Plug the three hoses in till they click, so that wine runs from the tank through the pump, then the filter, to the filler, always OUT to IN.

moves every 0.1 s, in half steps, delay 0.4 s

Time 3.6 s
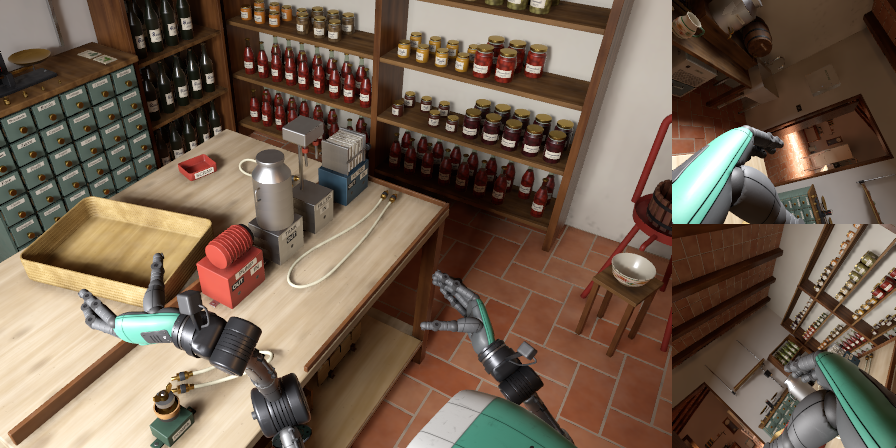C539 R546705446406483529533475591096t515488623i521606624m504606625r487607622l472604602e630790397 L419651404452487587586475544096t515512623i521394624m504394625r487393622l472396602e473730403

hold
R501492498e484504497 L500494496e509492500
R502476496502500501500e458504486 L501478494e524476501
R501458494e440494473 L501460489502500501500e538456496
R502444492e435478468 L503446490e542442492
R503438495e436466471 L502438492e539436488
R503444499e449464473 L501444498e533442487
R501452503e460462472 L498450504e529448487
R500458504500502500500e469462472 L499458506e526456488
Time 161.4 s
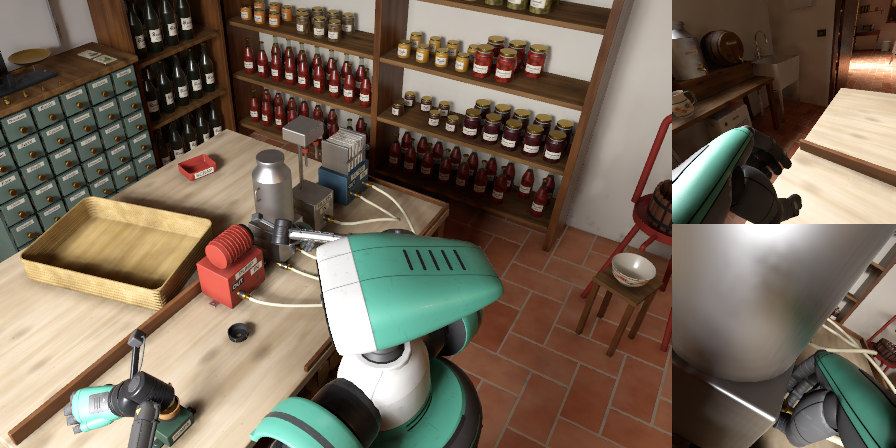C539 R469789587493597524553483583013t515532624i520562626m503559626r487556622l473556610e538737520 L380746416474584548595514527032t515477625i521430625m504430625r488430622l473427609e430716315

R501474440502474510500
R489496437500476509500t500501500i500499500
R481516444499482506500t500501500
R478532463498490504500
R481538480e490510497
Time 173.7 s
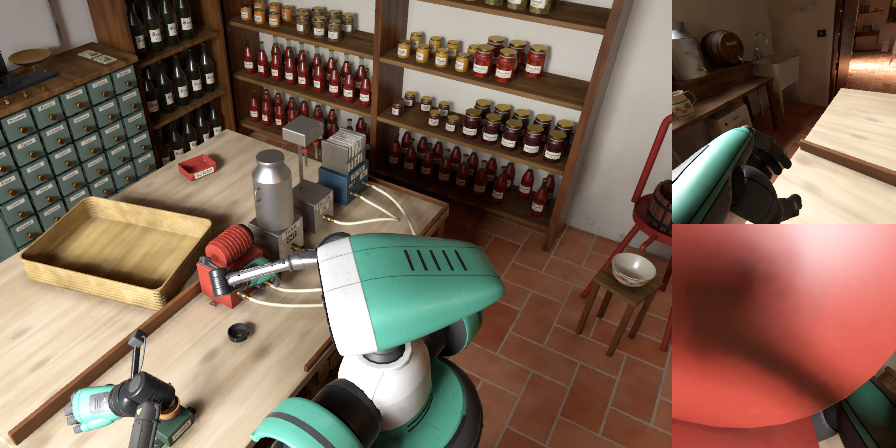C539 R448789551518590539566459564014t511531625i521559626m503559628r486559624l472552609e501728504 L380746416474584548595514527032t515477625i521430625m504430625r488430622l473427609e430717315

hold
R500500500
R501500498
R499500497
R498498495
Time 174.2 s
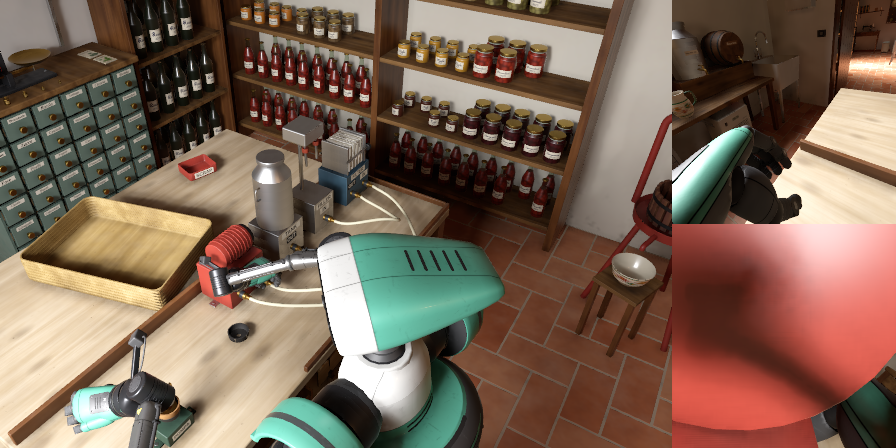C539 R448789551518590539566459564014t512531625i521559626m503559628r486559624l472552609e502729504 L380746416474584548595514527032t515477625i521430625m504430625r488430622l473427609e430717315

R501496494
R499494497
hold
R497498501
R497500501
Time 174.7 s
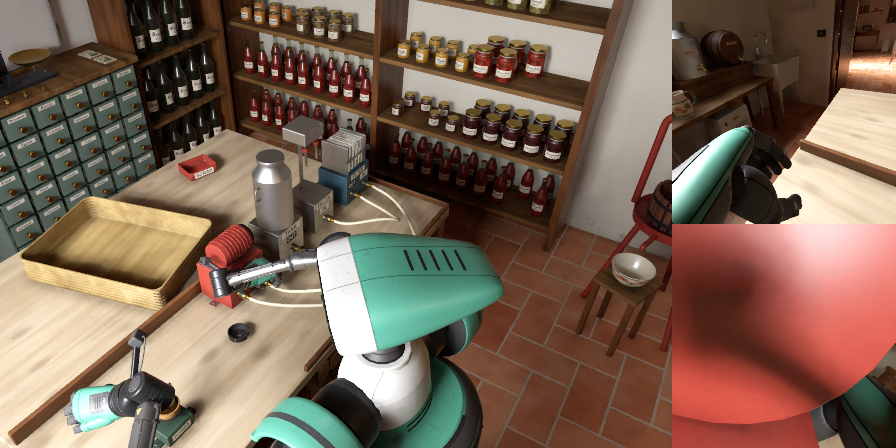C539 R448789551517590539566460564014t512531625i521559626m503559628r486559624l472552609e502729505 L380746416474584548595514527032t515477625i521430625m504430625r488430622l473427609e430717315

R495500502
R495498502
R496498503
R496498503
hold
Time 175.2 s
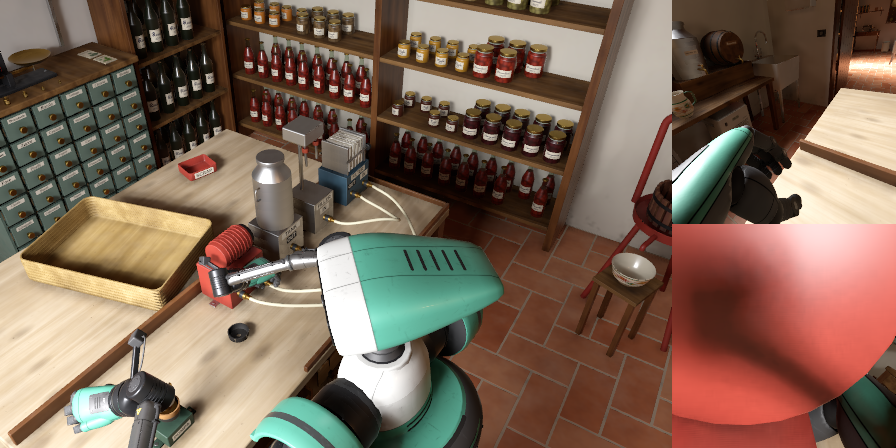C539 R447788551517590539566460564014t512531625i521559626m503559628r486559624l472552609e501728504 L380746416474584548595514527032t515477625i521430625m504430625r488430622l473427609e430717315

R495498502501502503500
R495498502503500504500
R496498503
R496498504
R494498504503500504500
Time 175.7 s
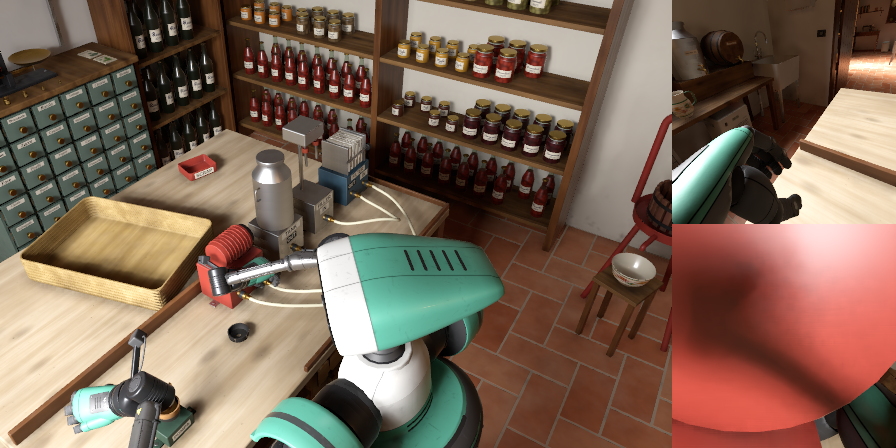C539 R447788551518590539566459564014t512531625i521559626m503559628r486559624l472552609e501729504 L381746416474584548595514527032t515477625i521430625m504430625r488430622l473427609e430717315

hold
R494498504
R493496505502500501500
R491496505504498502500
hold
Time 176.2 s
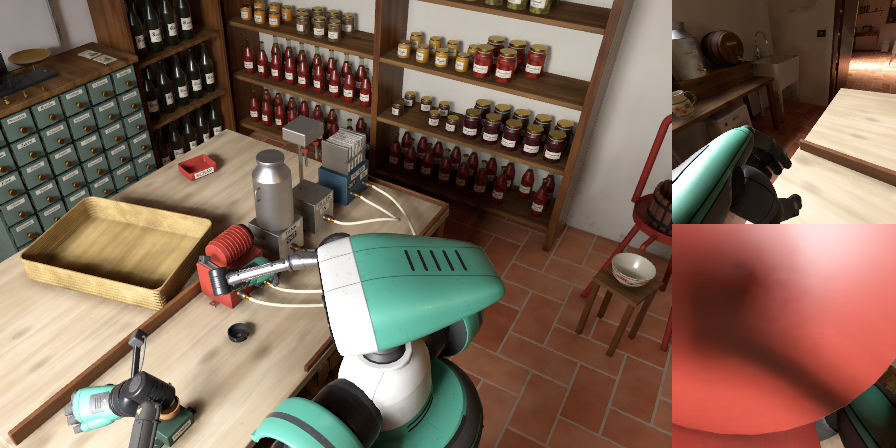C539 R447788552516590541566460563014t511531625i521559626m503559628r486559624l472552609e501729504 L381746416474584548595514527032t515477625i521430625m504430625r488430622l473427609e430717315

hold
R496498503
R494498504
hold
R500500500500500500500
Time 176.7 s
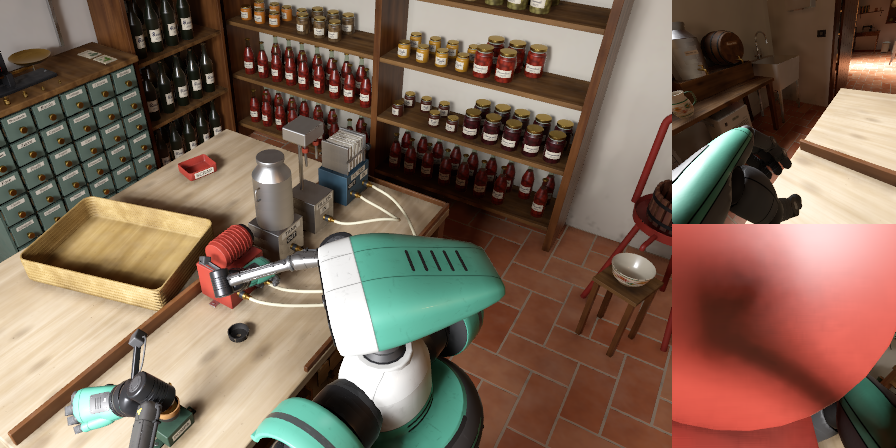C539 R446788552514589542565460564014t511531625i521559626m503559628r486559624l472552609e502729505 L381746416474584548595514527032t515477625i521430625m504430625r488430622l473427609e430717315

hold
hold
R497500501
hold
R497500501498502499500t507533487i499482493m501486493
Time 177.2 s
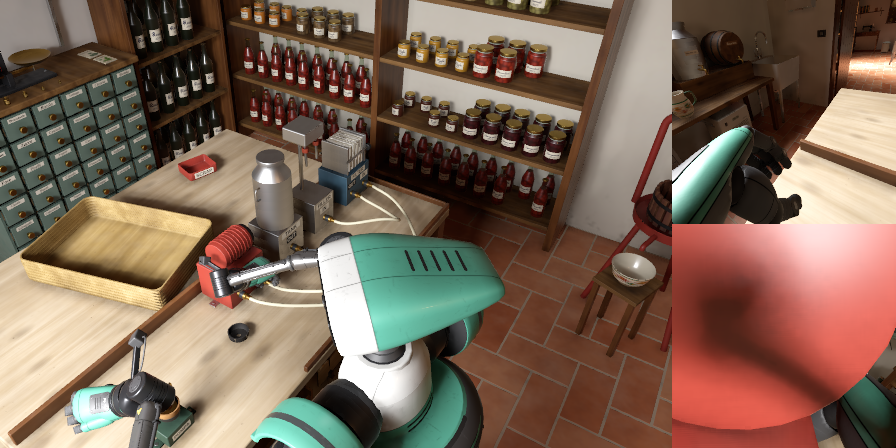C539 R446788552514589542565459564014t512530625i521559626m503559628r486559624l472552609e502729505 L381746416474584548595514527032t515477625i521430625m504430625r488430622l473427609e430717315

R494498504494504490500t509545476i499475489m501482491r502489495
R488496505488506483500t510547474i499474488
R487496505489506486500t510548473i499474487m503481490
R486498506i500473487l500499500
R485498508
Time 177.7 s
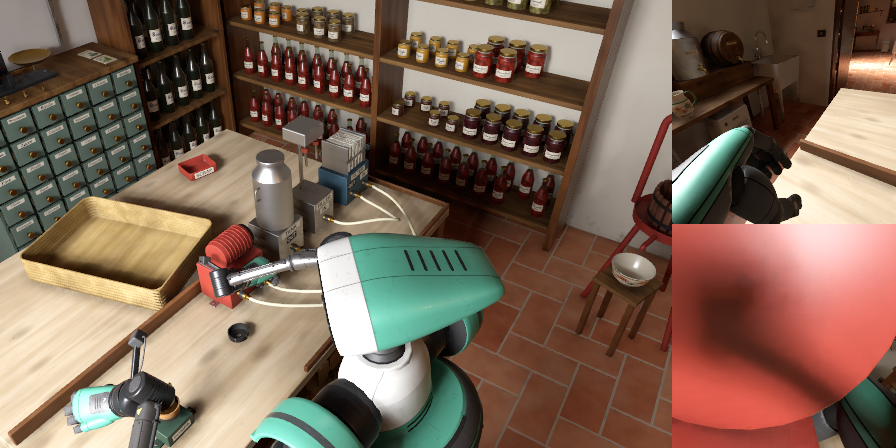C539 R446788552515590542565459564013t511531625i521559626m503559628r486559624l472552609e502729505 L380746416474584548595514527032t515477625i521430625m504430625r488430622l473427609e430717315

R481500511
R476500513
R473502514
R470502516
R490510506499500497500 B500500500
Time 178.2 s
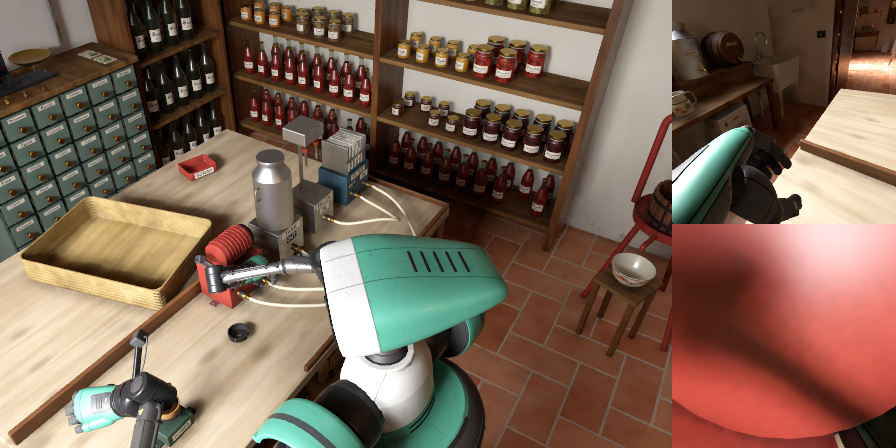C539 R446788553522590537564458565013t509532624i521559626m511561628r487558623l472551609e496730498 L381745415474584548595514527032t515477625i521430625m504430625r488430622l473427609e430717315

B500500499
R488510501494498495500 B500500499
hold
hold
hold
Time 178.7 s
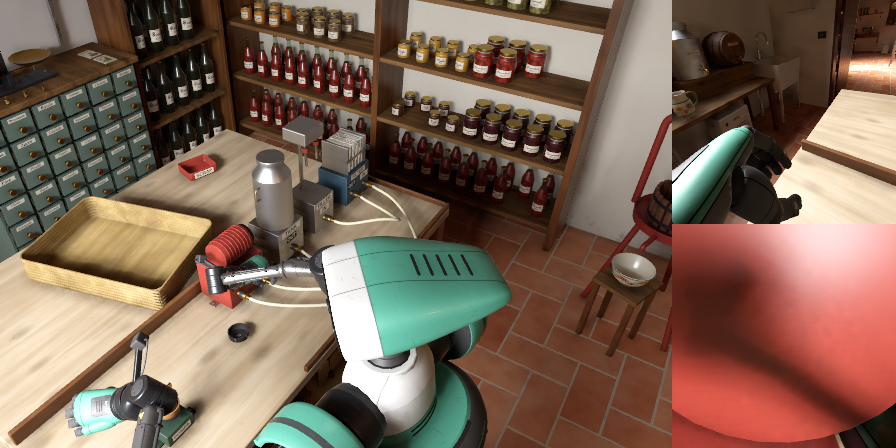C539 R445788554519590540565458563012t505532623i521557626m510560628r486558623l472551609e495731496 L382745414473583549595514527032t515477625i521430625m504430625r488430622l473427609e431716315

R493506505
R494506504
R496506503
hold
R497504501
